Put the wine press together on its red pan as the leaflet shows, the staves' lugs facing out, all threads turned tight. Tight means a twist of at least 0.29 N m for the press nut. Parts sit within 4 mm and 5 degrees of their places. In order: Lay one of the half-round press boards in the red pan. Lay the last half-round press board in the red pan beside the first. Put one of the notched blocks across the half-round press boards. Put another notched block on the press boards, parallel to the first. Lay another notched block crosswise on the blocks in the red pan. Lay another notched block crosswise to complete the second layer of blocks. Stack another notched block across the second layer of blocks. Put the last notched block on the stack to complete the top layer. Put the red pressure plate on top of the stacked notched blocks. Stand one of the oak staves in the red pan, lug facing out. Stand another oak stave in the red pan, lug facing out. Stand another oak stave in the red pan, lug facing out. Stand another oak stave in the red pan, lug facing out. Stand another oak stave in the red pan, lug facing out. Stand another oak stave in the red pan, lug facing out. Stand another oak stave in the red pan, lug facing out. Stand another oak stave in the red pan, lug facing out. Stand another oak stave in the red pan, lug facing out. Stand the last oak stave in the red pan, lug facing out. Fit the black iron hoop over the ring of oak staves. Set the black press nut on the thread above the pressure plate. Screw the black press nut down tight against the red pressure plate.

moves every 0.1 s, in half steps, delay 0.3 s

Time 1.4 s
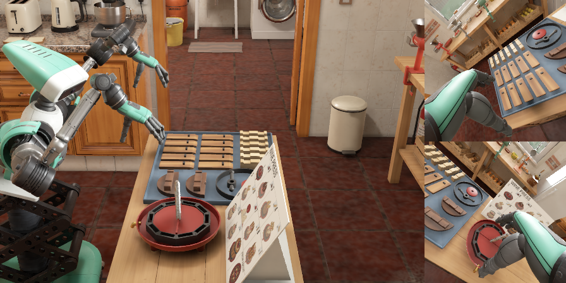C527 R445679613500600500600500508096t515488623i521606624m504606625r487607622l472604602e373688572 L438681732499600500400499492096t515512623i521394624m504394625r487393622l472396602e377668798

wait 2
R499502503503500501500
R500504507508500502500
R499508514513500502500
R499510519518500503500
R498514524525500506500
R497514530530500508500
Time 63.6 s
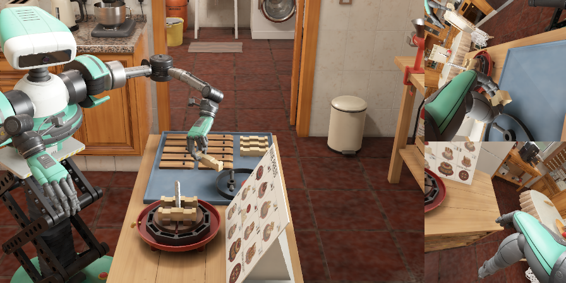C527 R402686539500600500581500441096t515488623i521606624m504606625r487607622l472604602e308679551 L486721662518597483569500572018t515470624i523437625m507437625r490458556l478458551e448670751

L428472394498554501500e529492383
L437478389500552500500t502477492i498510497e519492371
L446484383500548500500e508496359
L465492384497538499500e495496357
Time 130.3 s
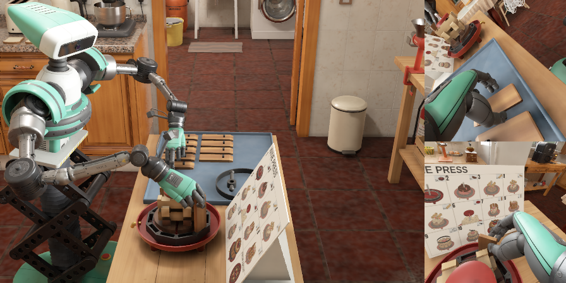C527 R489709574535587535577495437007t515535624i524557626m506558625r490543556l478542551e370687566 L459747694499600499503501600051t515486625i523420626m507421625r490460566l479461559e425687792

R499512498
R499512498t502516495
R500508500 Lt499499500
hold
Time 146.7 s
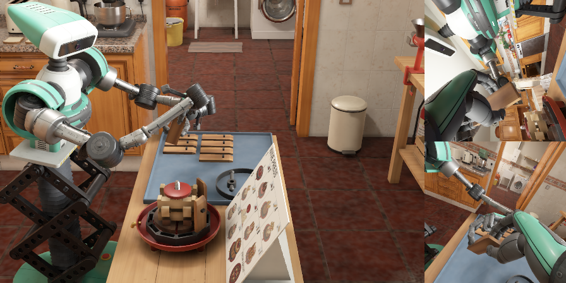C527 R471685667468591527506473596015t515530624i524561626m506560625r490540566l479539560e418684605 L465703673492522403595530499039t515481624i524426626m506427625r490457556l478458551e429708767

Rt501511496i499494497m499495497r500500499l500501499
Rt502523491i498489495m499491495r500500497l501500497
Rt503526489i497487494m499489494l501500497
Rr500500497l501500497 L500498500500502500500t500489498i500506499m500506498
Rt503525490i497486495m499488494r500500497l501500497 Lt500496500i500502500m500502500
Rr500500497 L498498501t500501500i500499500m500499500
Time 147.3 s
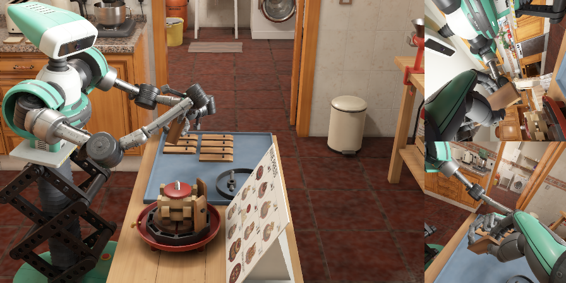C527 R471685667468591527506473596007t515534624i524556625m506556625r490540565l479539559e418685604 L465703673492522403595530499039t515481624i524426626m506427625r490457556l478458551e429708767

Rr500500497l500500498 Lt500501500i500498500m500498500
Rt502523491i497488495m501490495r500500497l500500498 L499498505t500501500i500498500m500498500
Rt502521491i497489495l500500498 L504496519t500501500i500497500m500497500
Rt502520493m500491496r499501498l500501498 L510494533502498499500t500504500i500496500m500495500r500501501l500501501
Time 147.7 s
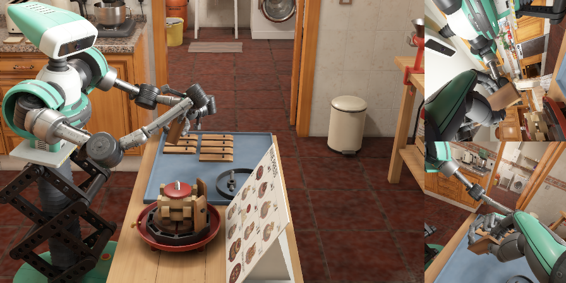C527 R471685667468591527506473596006t515534624i524556625m505556625r491540561l480539555e418685604 L465703673491522403595530498041t515482625i524426626m506426626r490457556l478458551e430708766

Rt502519493i498490496m499492496 L527498549507492500500t500503500r500503503
L542504559514486501500t500502500r500502506l501502505
Rr500501499l500501499 L548510567531472501500r500501504l501501504e491470561
L543514570542460501500r500500503
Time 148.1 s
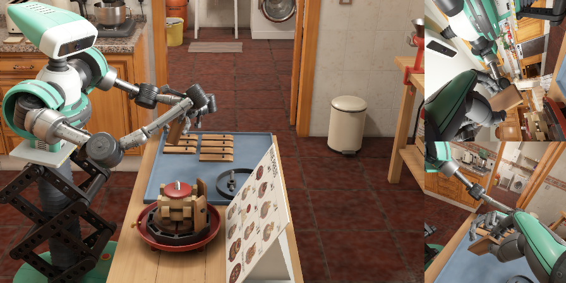C527 R471685667468591527506473596007t515534624i523556625m507556625r490540558l479539553e418685604 L466702677491522403595530498047t515485625i524422626m506422626r490458556l478459551e429707768

Rr500501499l500501499 L531518572550452506500r500500502l500500502
L518522571553448511500t500499500r500500502
L505528569551448516500r500500502l500500502
Rr500502499 L497534567549448520500r500500502
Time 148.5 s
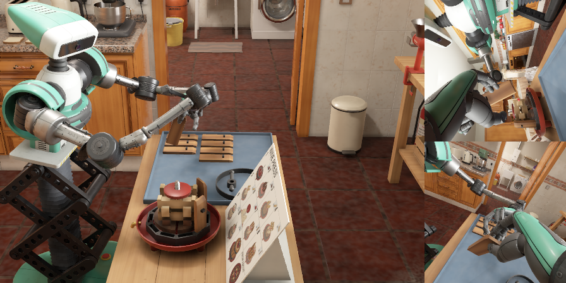C527 R471686667468591527506473596007t515534624i523556625m506556625r490541557l478541551e418685604 L475705690508541409593529522051t515486625i524421626m506420626r490460561l479460555e427702780

L488538563547448526500r500500502l500500502e458448564
L479540556545448529500r500500502
L472542551541450534500
L465546546538450538500l501500501
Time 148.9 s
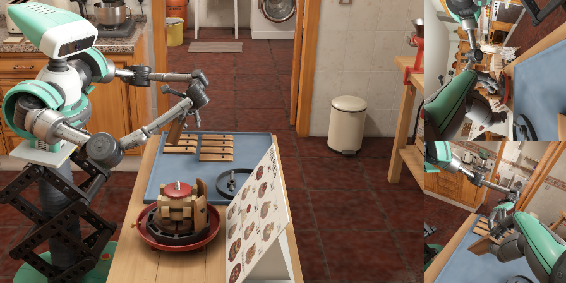C527 R471685667468591527506473596007t515534624i523556625m506556625r490542556l478541551e418685604 L478712706531572438574523563050t515486625i524421626m506420626r490460564l478460558e417694796

L460552539536448542500
L457558534531450542500
L457566530523456540500
L459570524517464534500
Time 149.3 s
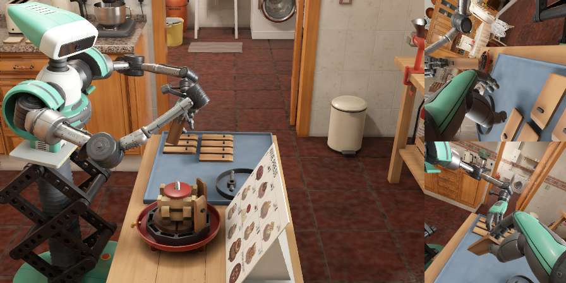C527 R471685667468591527506473596007t515534624i523556625m506556625r490543555l478541551e418685604 L472722718527593474541513590050t515486625i524421626m506420626r490460566l478461559e410685805

L469562514510478522500
L482548506503490510500
L492528502
L498508501500498500500
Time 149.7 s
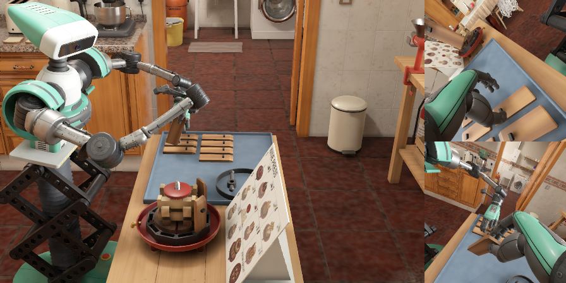C527 R471685667468591527506473596007t515534624i523556625m506556625r490543555l478541551e418685604 L462736725504600497508503600050t515486625i524421626m506420626r490460566l479461560e406683808

hold
R499498498
R501490486
R504478467500504500500
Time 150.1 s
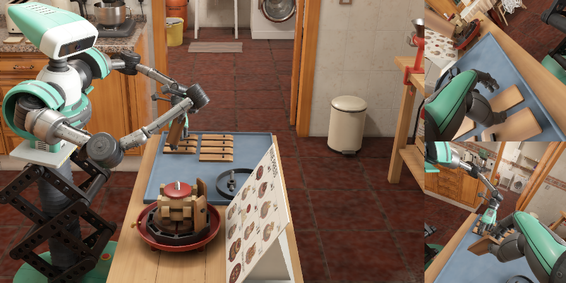C527 R471685667468591527506473596007t515534624i523556625m506556625r490543555l478541551e418685604 L460743726499600498503502600050t515486625i524421626m506420626r490460566l479461560e405684808

R509466439499512498500
R511460412498522497500
R511462392495540496500
R510466383494558494500e440490417
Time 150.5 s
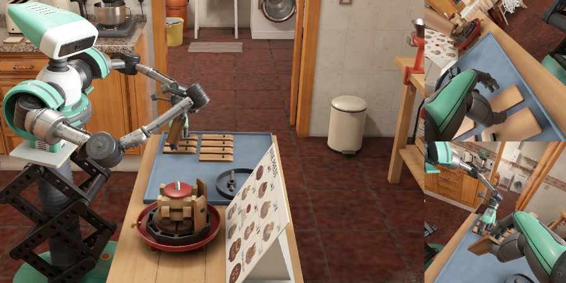C527 R472683664469591527507473596007t515534624i523556625m506556625r490543555l478541551e418684603 L460742726499600498503502600050t515486625i524421626m506420626r490460566l479461560e405684808

R508472387493568495500
R507478396491570496500
R506484404489570497500
R508484407489570497500
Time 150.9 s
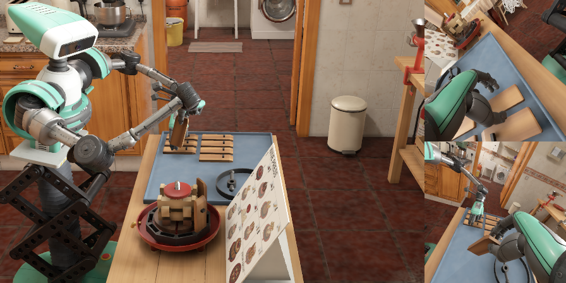C527 R475676644480593532532475592007t515534624i523556625m506556625r490543555l478541551e411681591 L460742726499600498503502600050t515486625i524421626m506420626r490460566l479461560e405684808

R508486407489570497500
R507488405490572499500
R507492405489572502500
R507494405490572503500 L500500500
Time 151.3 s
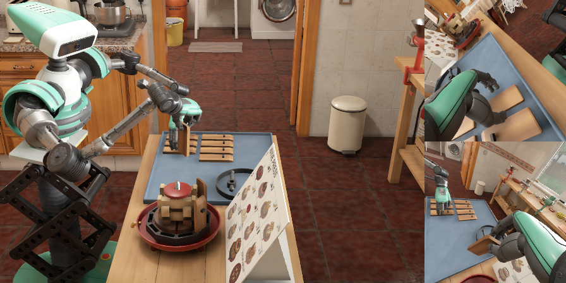C527 R478672623498595531572480566007t515534624i523556625m506556625r490543555l478541551e396680577 L460742726499600498503502600050t515486625i524421626m506420626r490460566l479461560e405684808

R508496407489570504500
R508498407490570506500
R509502409490572506500
R508506407492572507500e498480497
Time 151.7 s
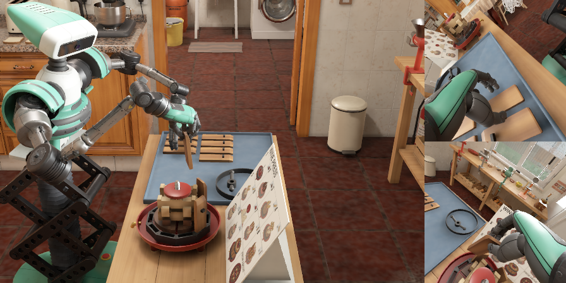C527 R481671603511597522596483523007t515534624i523556625m506556625r490543555l478541551e386677570 L460742726500600498503502600050t515486625i524421626m506420626r490460566l479461560e405684808

R508512407493572509500
R508518407494572510500
R509526412494572510500
R506536415495570512500
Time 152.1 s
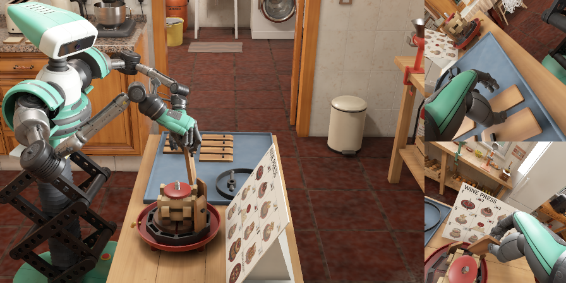C527 R483671583515598509596487474007t515534624i523556625m506556625r490543555l478541551e383673568 L460743726500600498503502600050t515486625i524421626m506420626r490460566l479461560e405684808

R501552430495568512500
R497568448497562511500
R490586483499554510500
R485594514500546507500
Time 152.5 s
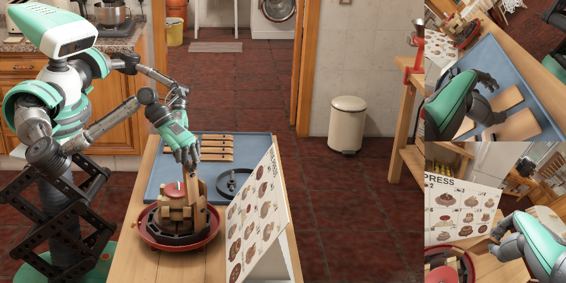C527 R485676564511599499572492431007t515534624i523556625m506556625r490543555l478541551e388672571 L460743726500600499503502600050t515486625i524421626m506420626r490460566l479461560e405684808

R484586540499534505500
R483570547500522504500e500524504
R487548540
R492530526501504502500
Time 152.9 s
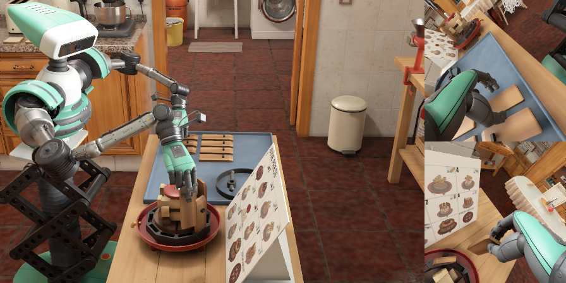C527 R484693559504600496540495408007t515534624i523556625m506556625r490543555l478541551e392676573 L460743726500600499503501600050t515486625i524421626m506420626r490460566l479461560e405684808

R495514512
hold
hold
hold
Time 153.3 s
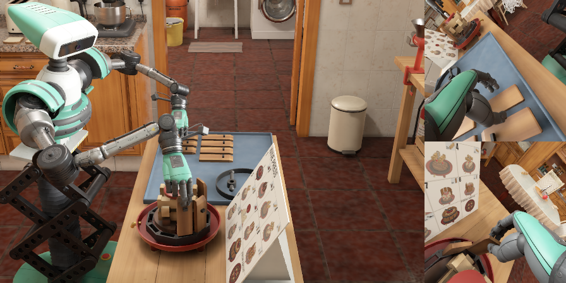C527 R481704566502600496530495405007t515534624i523556625m506556625r490543555l478541551e392680574 L460743726500600498503502600050t515486625i524421626m506420626r490460566l479461560e405684808

hold
hold
R501498502
hold
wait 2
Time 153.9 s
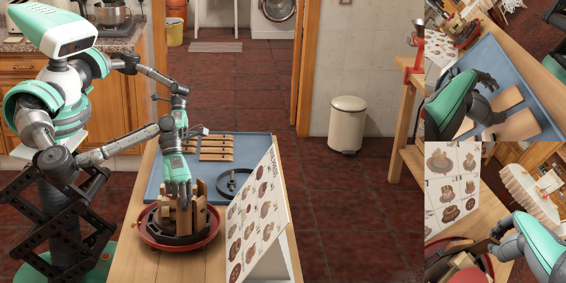C527 R481704567501600496530496405007t515534624i523556625m506556625r490543555l478541551e392681574 L460743726500600498503502600050t515486625i524421626m506420626r490460566l479461560e405684808

L499500498500502500500
R499498505 L499504494501502502500
R499498510499500498500 L499506494501502502500
R499500510 L498506497
R500502507499500498500 L499508498
R499504503 L499510498
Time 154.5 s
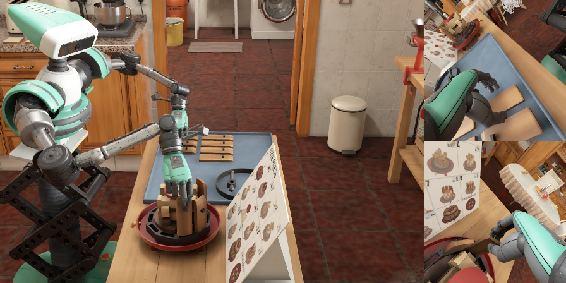C527 R481704567501600496530496405007t515534624i523556625m506556625r490543555l478541551e392681574 L460743725499600499503501600050t515486625i524421626m506420626r490460566l479461560e406685808

R498506501 L500512500
R500508500t501519494 L500510500
R500508500 L498510501
R500508500 L499508498
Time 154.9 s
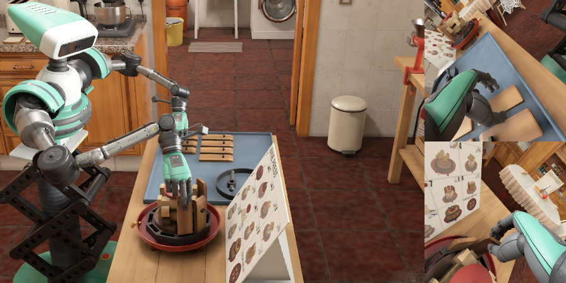C527 R481705569503600495530495405007t515534624i523556625m506556625r490543555l478541551e392681574 L460745725499600499504501600050t515486625i524421626m506420626r490460566l479461560e406686807

R498508501 L500506496
R498510501t501517493 L499502494
R500512500t501516494i499491496m500492496 L499500494
R500512500 L500502496
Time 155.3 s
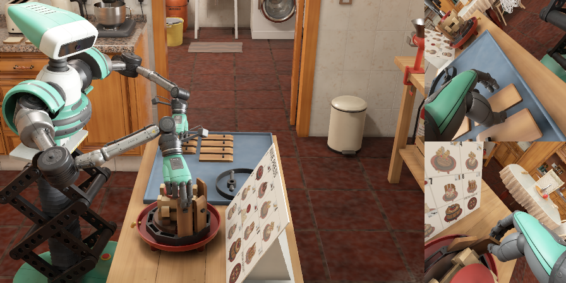C527 R481707569503600495530495405007t515534624i523556625m506556625r490543555l478541551e391682574 L460747725499600499504501600050t515486625i524421626m506420626r490460566l479461560e406686807

R500512500t501518494m499492496 L502504499
R500510500t501520493i498490497m499491496 L501506502
R499510498i497490496
R499510498
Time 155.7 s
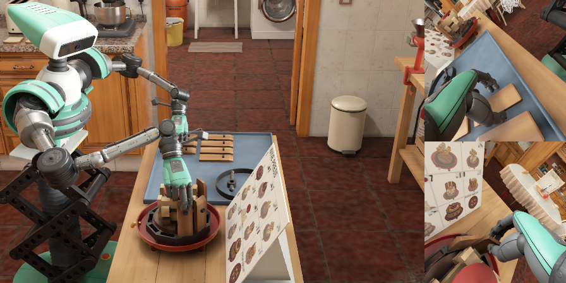C527 R481709569503600495530495405007t515534624i524556625m507556625r490543555l478541551e391683574 L460747724499600499504501600050t515486625i524421626m506420626r490460566l479461560e407687806

R500512500t502519493
R500510500
hold
R498504501
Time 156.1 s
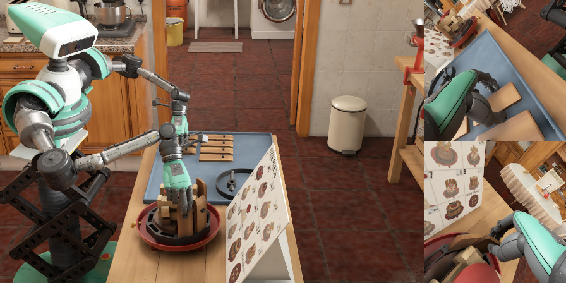C527 R481711569503600495530495405007t515534624i524556625m507556625r490543555l478541551e391684574 L460748724499600499504501600050t515486625i524421626m506420626r490460566l479461560e407687806

R500500500
hold
hold
hold
hold
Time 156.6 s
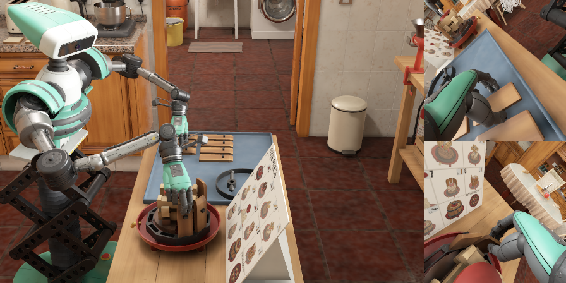C527 R481712569503600495530495405007t515534624i523556625m507556625r490543555l478541551e390684574 L460748724499600499504501600050t515486625i524421626m506420626r490460566l479461560e407687806

Lt500501500
Rt501510497i499494498m499495498 Lt500495500i500505500m500506500
R502500499t500501500i500499500m500499500
R501500497t500499500i500501500m500501500 Li500506500m500506500
R501498497t500499500i500502500m500502500 Lt500496500i500504500m500504500
R501490497t500499500i500502500m500502500 Lt500495499m500503499
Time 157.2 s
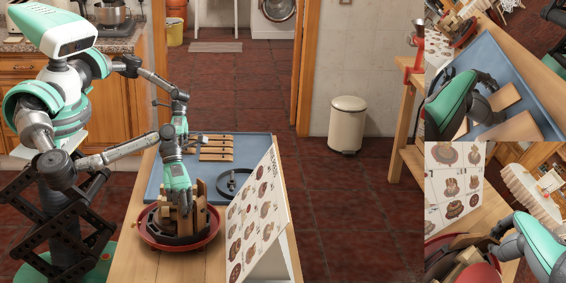C527 R481712569503600495530495405008t515534624i523556625m507557625r490543555l478541551e391684574 L460748724499600499504501600046t515484625i524423626m506423626r490460566l479461560e407687806

R501472497t500498500i500503500m500503500 Lt501481496i499508498m500508497r500500498l500500498
R500456504499498498500t500493500i500509500m500509500r500499502l500499502 Lt502471492i498514496m499513495r500500497
R500442516499494498500t500492500i500510500m500510500r500498506l500498505 Lt502474493i498513497m499512496r500500497l501500497
R501440537500482496500t500495500r500498504l500499504 L500494500m499512496r500500497
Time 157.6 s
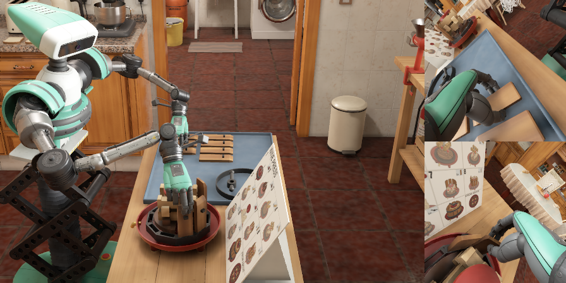C527 R481711568502600495530495405012t515532624i524559626m507559625r490543555l478541551e391684574 L460748724499600499504501600041t515482625i524426626m507427626r490460566l479461560e407687806

R501446562499464494500r500497504 L499484498t502477495m500512497r500500497l501500498
R501458576497446490500r500498504l501500502 L501470490499502498500t502479495i499512498m500511497r500500497l500500498
R498470575497436488500 L502460476496508493500t501480496i500511498m500510498r500500497l500500498
R498476568501430486500l500500502e447492473 L504454463493516488500t501483496i500509498m500509497l500500498
